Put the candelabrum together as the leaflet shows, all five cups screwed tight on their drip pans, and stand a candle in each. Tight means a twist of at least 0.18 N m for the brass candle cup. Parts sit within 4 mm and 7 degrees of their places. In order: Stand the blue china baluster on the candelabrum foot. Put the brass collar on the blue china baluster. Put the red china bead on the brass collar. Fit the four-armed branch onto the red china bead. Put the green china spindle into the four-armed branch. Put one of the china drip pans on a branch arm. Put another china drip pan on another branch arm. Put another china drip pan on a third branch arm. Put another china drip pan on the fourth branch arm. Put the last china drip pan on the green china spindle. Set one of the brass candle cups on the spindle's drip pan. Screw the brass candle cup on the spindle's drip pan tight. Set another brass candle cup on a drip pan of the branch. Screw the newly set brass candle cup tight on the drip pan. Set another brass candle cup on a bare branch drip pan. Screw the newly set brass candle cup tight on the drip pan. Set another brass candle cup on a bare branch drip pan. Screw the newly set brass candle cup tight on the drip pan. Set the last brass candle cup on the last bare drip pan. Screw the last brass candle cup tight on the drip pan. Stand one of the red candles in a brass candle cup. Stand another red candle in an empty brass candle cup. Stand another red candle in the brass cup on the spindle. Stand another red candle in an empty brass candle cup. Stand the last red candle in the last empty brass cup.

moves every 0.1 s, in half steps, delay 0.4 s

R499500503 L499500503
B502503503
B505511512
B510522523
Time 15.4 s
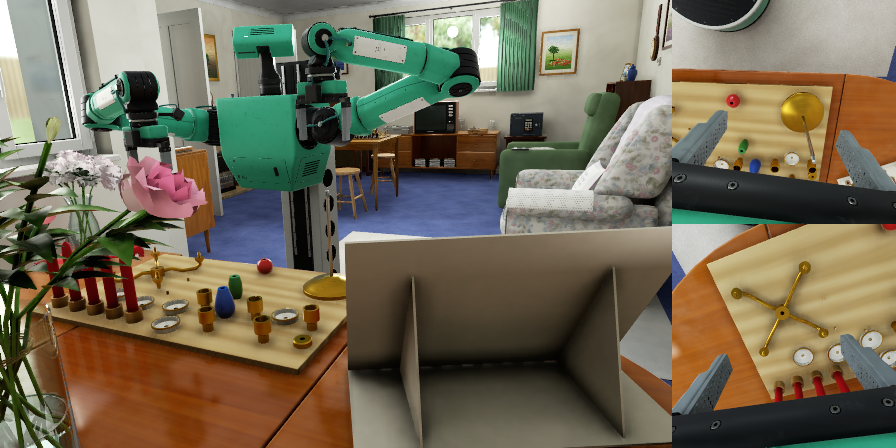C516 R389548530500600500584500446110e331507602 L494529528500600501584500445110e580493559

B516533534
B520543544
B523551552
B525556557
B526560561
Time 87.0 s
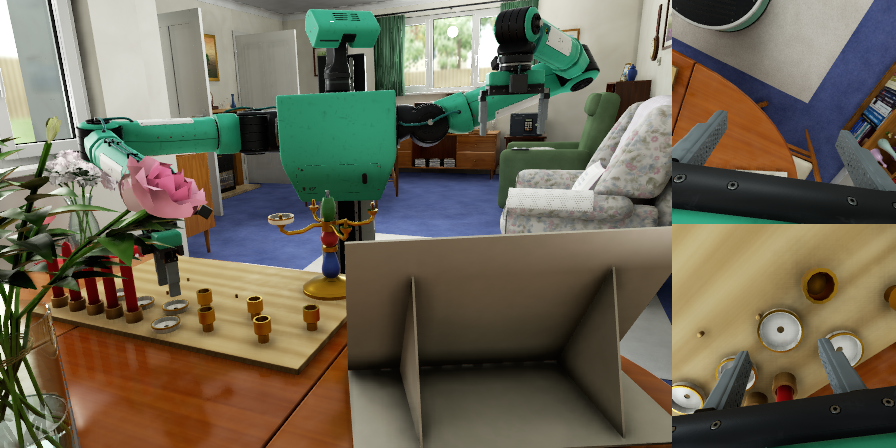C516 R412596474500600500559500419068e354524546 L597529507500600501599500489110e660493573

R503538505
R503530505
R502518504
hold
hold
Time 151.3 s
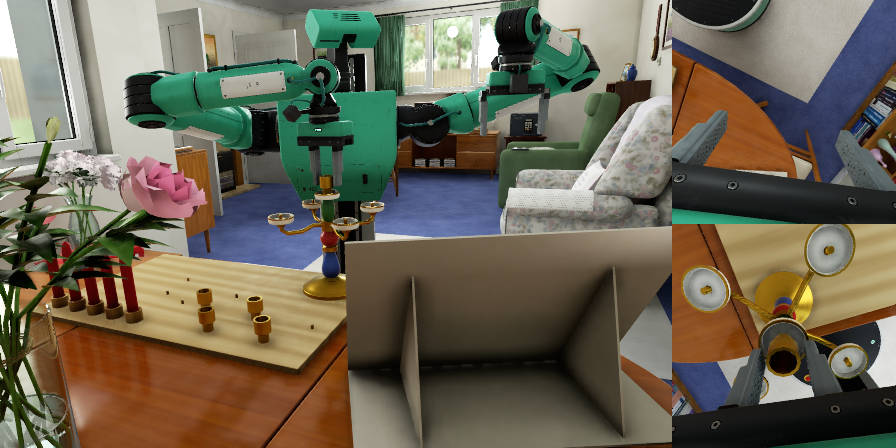C516 R495549496500600500409500542040e403503506 L597529507500600501599500489110e659493573

R498502501500430500500e505506497
R499502503500472500500
hold
hold
hold
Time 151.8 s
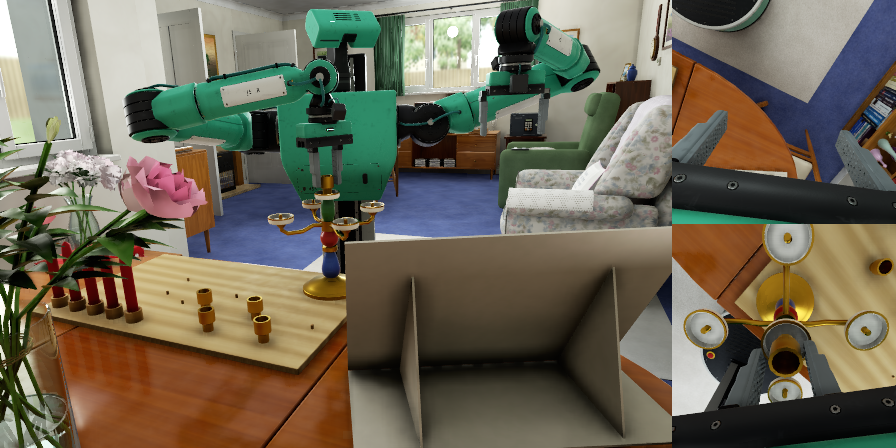C516 R495549496501600500414500448039e403510504 L597529507500600501599500489110e660493573

R500500504500548500500
R502500504500594500500
R502500504500612500500e498474505
R500500504500614500500
R500500504500614500500e498466508
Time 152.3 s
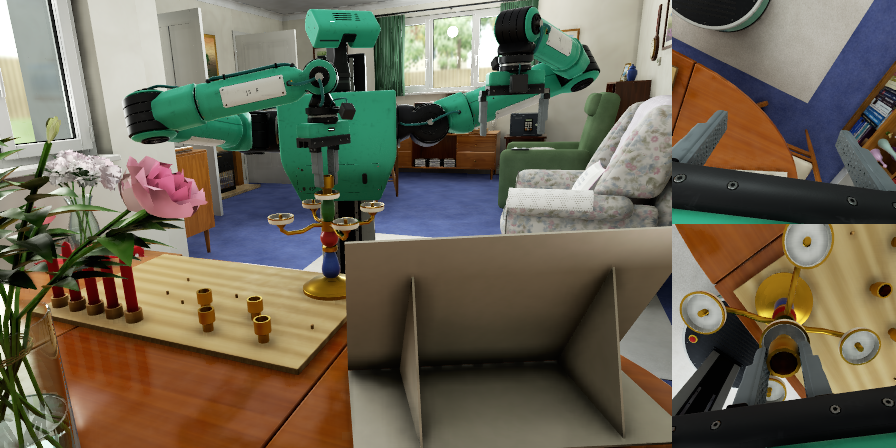C516 R495549496500600500428500431029e403510504 L597529507500600501599500489110e660494573

R499500503500616500500
R499500503500616500500e500466509
R499500503499614498500
R497500504499612498500e499464512
R497500504499612498500
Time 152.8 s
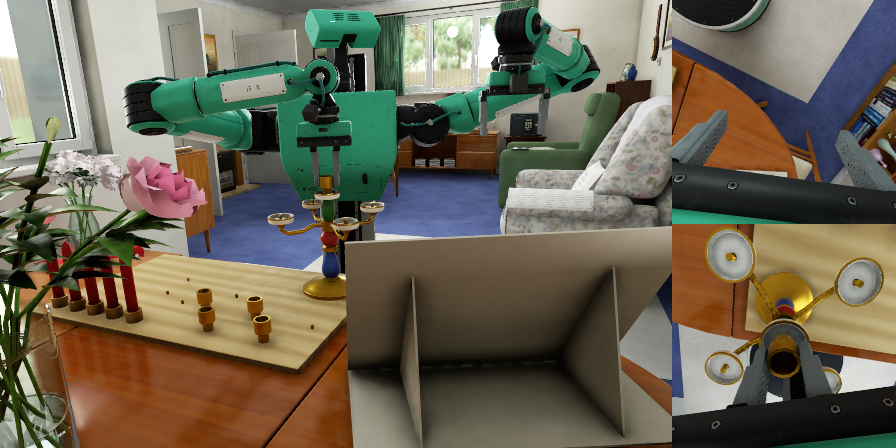C516 R495549496500600499401500517029e403505506 L597529507500600501599500489110e660493573

R498500505500614500500
R498500505500614500500e502462512
R497500506499612498500
R497500506500608500500
R497500506500584500500
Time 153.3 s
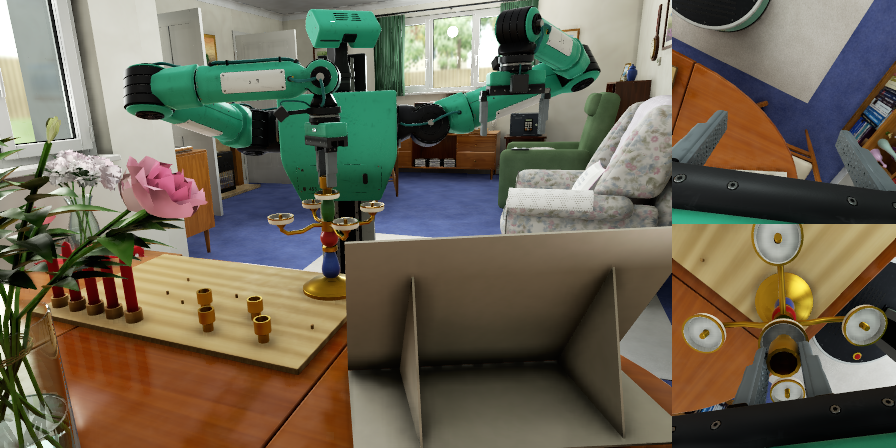C516 R495549495499600500463500593029e403497508 L597529507500600501599500489110e660493573

R498500505500558500500e505476509
R497500506500544500500
R497500506500542500500
R497500506500542500500
R498500505500540500500
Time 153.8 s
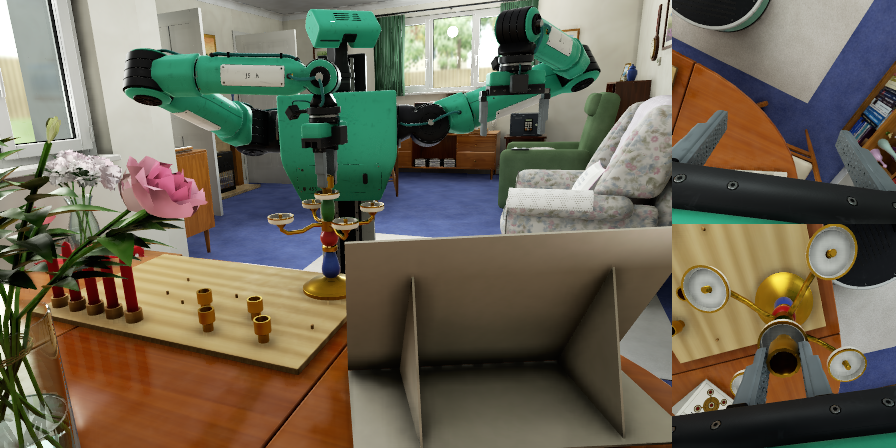C516 R495549495499600500549500587029e403490510 L597529507500600501599500489110e660493573

R499500507500540500500e504480507
R499500507500540500500
R499500507502540499500
R498500505502538499500
R499500507502530499500
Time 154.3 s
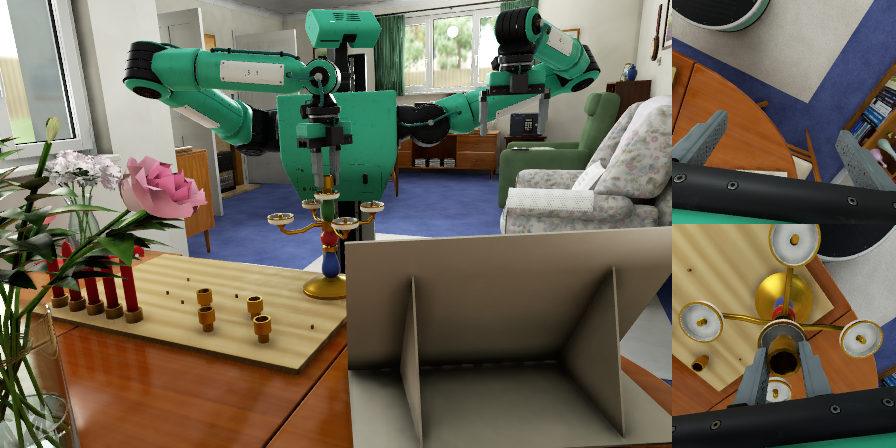C516 R495549495499600500582501558029e404486512 L597529507500600501599500489110e659493573

R499500507500520500500
R499500507500514500500
R499500507502514499500
R499500507502514499500e501488506
R499500507502514499500
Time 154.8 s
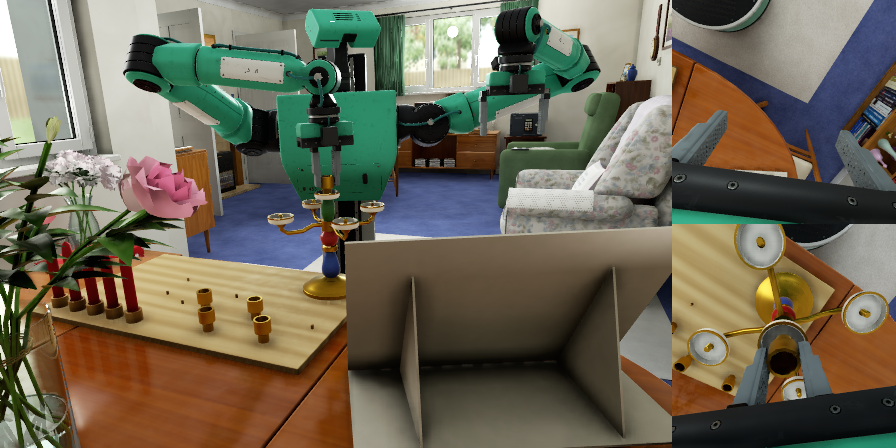C516 R495549495499600500596501527029e404483513 L597529507500600501599500489110e660493573

R499500507502514499500
R499500503500500500500
hold
hold
R498500505
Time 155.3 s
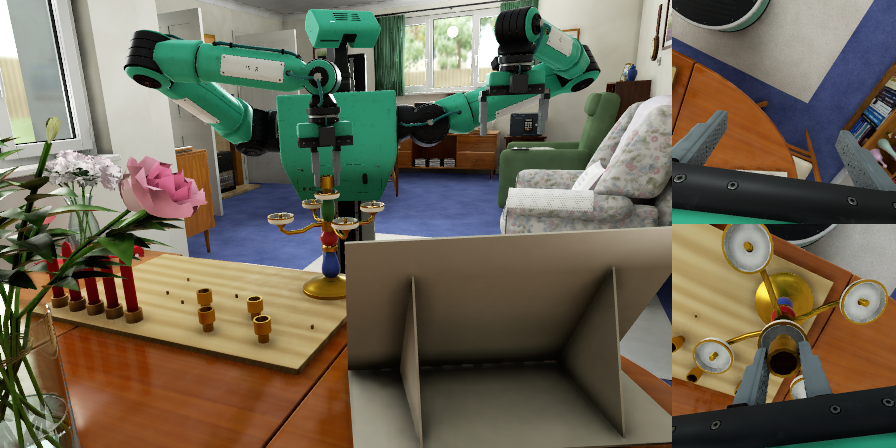C516 R495549495499600500599501516029e405481514 L597529507500600501599500489110e660494573

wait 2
R498500505498510501500
R498500505498528501500
R498500505500540500500
R498500505500544500500
R500500504500544500500e508476511
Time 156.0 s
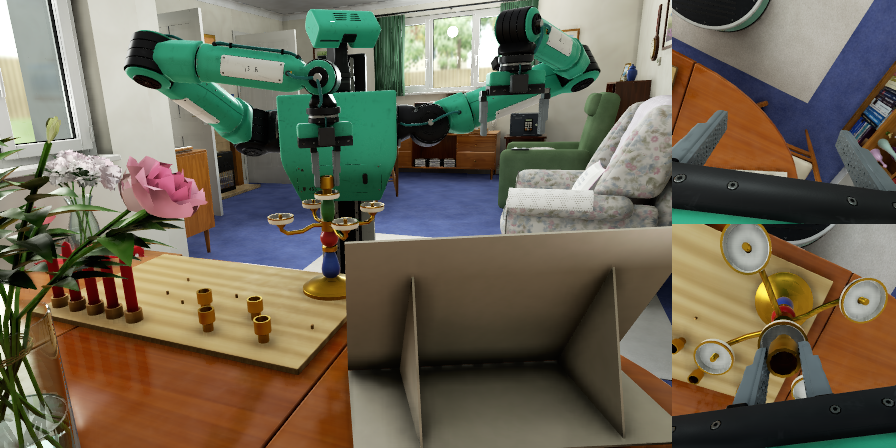C516 R495549495499600500599500514029e405481514 L597529507500600501599500489110e660493573

R500500504500544500500
R501500506500534500500
R500500504500518500500
hold
hold
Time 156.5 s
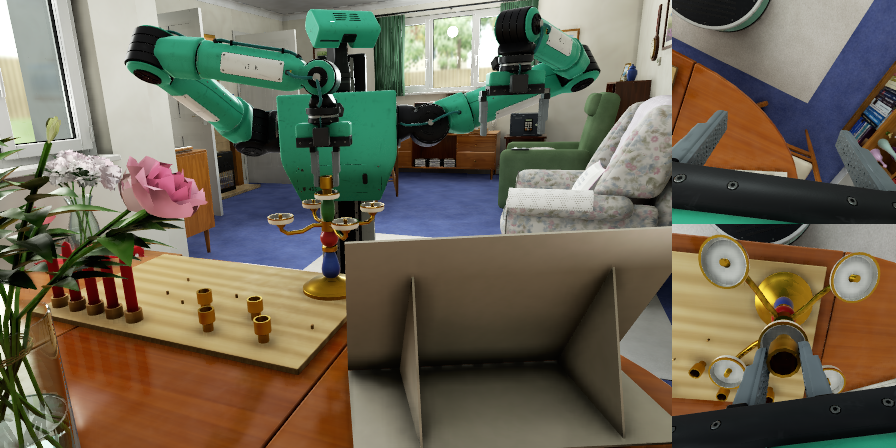C516 R495549495500600500599501485029e406478516 L597529507500600501599500489110e660494573

R500500504500514500500
R501500506500526500500
R501500506500532500500
R500500504500530500500
R500500504500520500500
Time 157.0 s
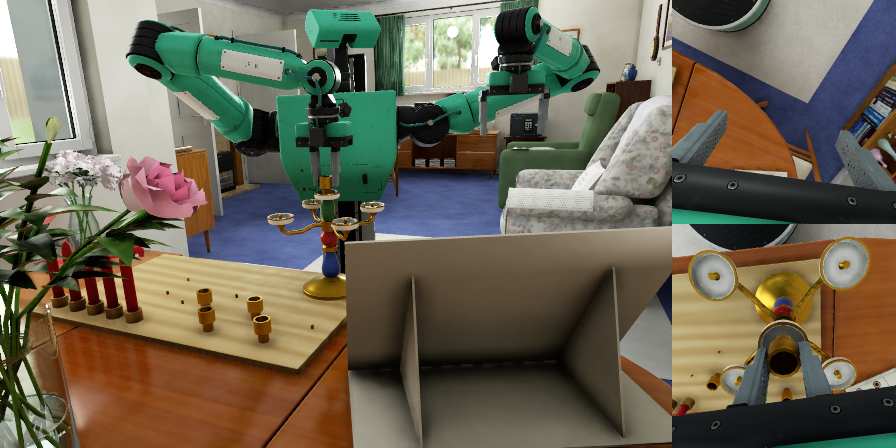C516 R495549495500600500594501467029e406476516 L597529507500600501599500489110e659494573

hold
R500500504500504500500
hold
hold
R499502503500500500500
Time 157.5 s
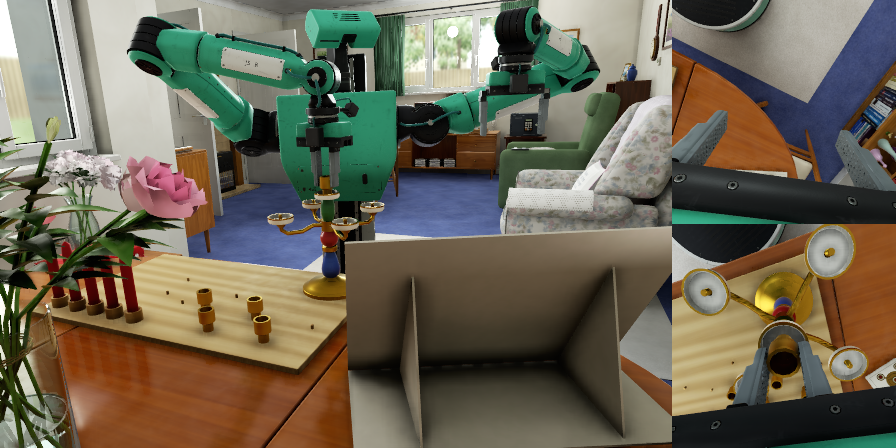C516 R495549495500600500585501448029e407474517 L597529507500600501599500489110e659494573

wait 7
R499502503500500500517
hold
hold
hold
hold
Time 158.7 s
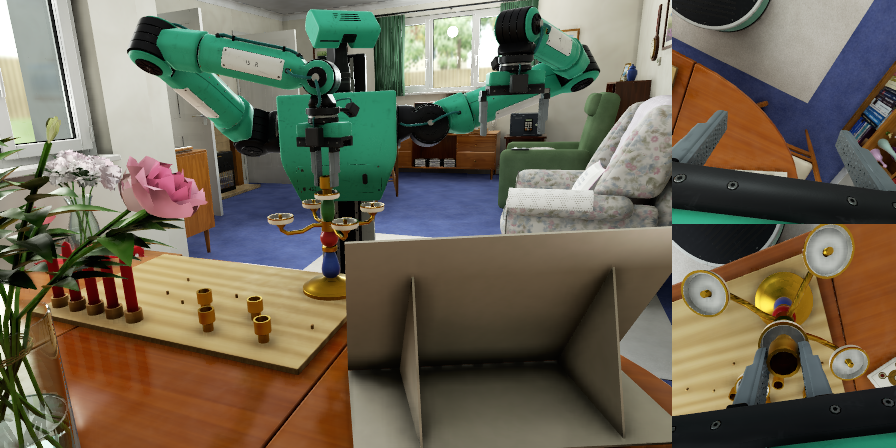C516 R495549495499600500584501446029e407474517 L597529507500600501599500489110e659493573

hold
R496474500499496498500
R490448494499486498500
R476438481499464498500
R462448468500442500500
R452476458500426500500e465528498
R447504452498420501500e465538494
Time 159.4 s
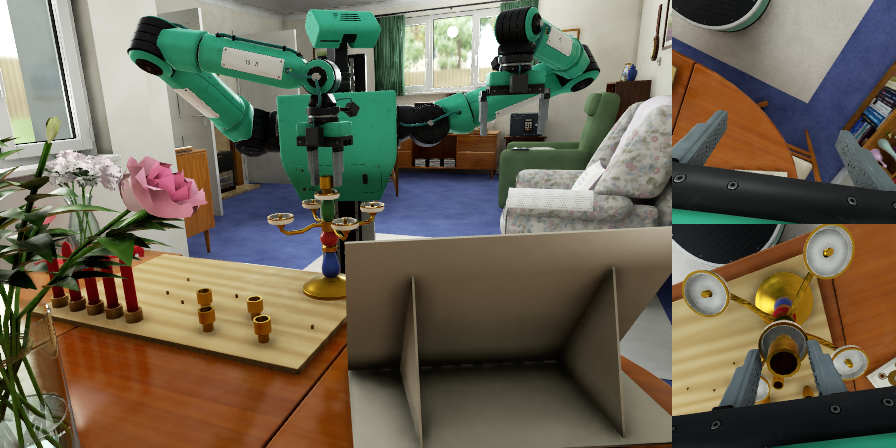C516 R495547495500600500585500447046e406474518 L597529507500600501599500489110e659493573

R444526451498416501500e465550489
R445536453500416500500e467554490
R445542453500416500500e470552491
R447544452498416501500e473550492
R447548452498416501500e476550493
